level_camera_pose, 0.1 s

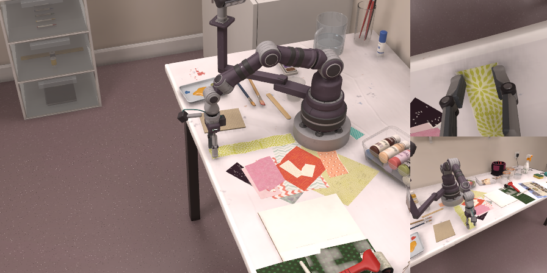R -6 1280 1524, 1 100 0, -26 0 96, 31. Camera 1302, -1 63 78, 100 2 0
R498820631501600500474500596031

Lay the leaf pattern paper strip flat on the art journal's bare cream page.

R498822631
